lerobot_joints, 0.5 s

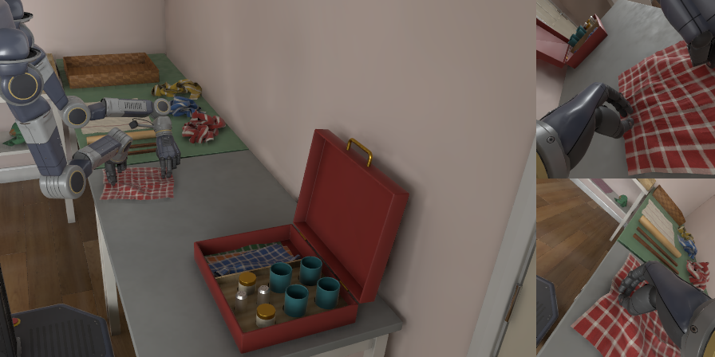R joints -17 17 -36 71 37 -57 -48, 327 156 23, 0 2 -100, 0 100 2, 0, tips 16 39 122, 23 55 124, 6 54 124, -10 40 62, -21 39 56. L joints 9 34 -1 46 38 -87 -103, 512 159 23, 0 -1 -100, 0 100 -1, 7, tips 15 -35 123, 23 -56 125, 6 -57 125, -9 -40 61, -21 -39 56. Torso joints 684. Base. Camera 125 -1578 952, 37 80 -47, 92 -39 5
{"right_j1.pos": -17.2, "right_j2.pos": 17.3, "right_j3.pos": -36.3, "right_j4.pos": 71.2, "right_j5.pos": 37.4, "right_j6.pos": -56.9, "right_j7.pos": -47.9, "right_grip.pos": 0, "right_thumb_x.pos": 15.8, "right_thumb_y.pos": 39.4, "right_thumb_z.pos": 122.2, "right_index_x.pos": 22.7, "right_index_y.pos": 55.2, "right_index_z.pos": 123.9, "right_middle_x.pos": 6.4, "right_middle_y.pos": 54.2, "right_middle_z.pos": 123.6, "right_ring_x.pos": -9.5, "right_ring_y.pos": 39.8, "right_ring_z.pos": 61.8, "right_little_x.pos": -20.8, "right_little_y.pos": 39.2, "right_little_z.pos": 55.7, "left_j1.pos": 8.6, "left_j2.pos": 33.7, "left_j3.pos": -0.7, "left_j4.pos": 46.0, "left_j5.pos": 37.8, "left_j6.pos": -86.6, "left_j7.pos": -102.7, "left_grip.pos": 7, "left_thumb_x.pos": 15.1, "left_thumb_y.pos": -34.6, "left_thumb_z.pos": 123.3, "left_index_x.pos": 23.2, "left_index_y.pos": -55.8, "left_index_z.pos": 124.9, "left_middle_x.pos": 6.1, "left_middle_y.pos": -57.3, "left_middle_z.pos": 124.9, "left_ring_x.pos": -9.5, "left_ring_y.pos": -39.9, "left_ring_z.pos": 61.3, "left_little_x.pos": -21.3, "left_little_y.pos": -39.3, "left_little_z.pos": 55.6, "t1.pos": 683.9, "forward.pos": 0.0, "left.pos": 0.0, "turn_left.pos": 0.0}

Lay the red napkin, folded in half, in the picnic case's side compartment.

{"right_j1.pos": -17.0, "right_j2.pos": 17.4, "right_j3.pos": -36.2, "right_j4.pos": 72.6, "right_j5.pos": 37.0, "right_j6.pos": -58.2, "right_j7.pos": -47.0, "right_grip.pos": 15, "right_thumb_x.pos": 15.3, "right_thumb_y.pos": 31.7, "right_thumb_z.pos": 124.7, "right_index_x.pos": 23.9, "right_index_y.pos": 61.5, "right_index_z.pos": 125.1, "right_middle_x.pos": 6.4, "right_middle_y.pos": 61.5, "right_middle_z.pos": 125.1, "right_ring_x.pos": -9.6, "right_ring_y.pos": 40.3, "right_ring_z.pos": 64.9, "right_little_x.pos": -20.8, "right_little_y.pos": 39.6, "right_little_z.pos": 58.9, "left_j1.pos": 8.5, "left_j2.pos": 33.4, "left_j3.pos": -0.9, "left_j4.pos": 48.0, "left_j5.pos": 37.5, "left_j6.pos": -87.8, "left_j7.pos": -101.4, "left_grip.pos": 15, "left_thumb_x.pos": 15.0, "left_thumb_y.pos": -32.6, "left_thumb_z.pos": 124.2, "left_index_x.pos": 23.7, "left_index_y.pos": -60.8, "left_index_z.pos": 125.8, "left_middle_x.pos": 6.6, "left_middle_y.pos": -61.8, "left_middle_z.pos": 125.7, "left_ring_x.pos": -9.5, "left_ring_y.pos": -39.9, "left_ring_z.pos": 65.9, "left_little_x.pos": -21.4, "left_little_y.pos": -38.9, "left_little_z.pos": 60.1, "t1.pos": 684.0, "forward.pos": 0.1, "left.pos": -0.1, "turn_left.pos": 0.0}
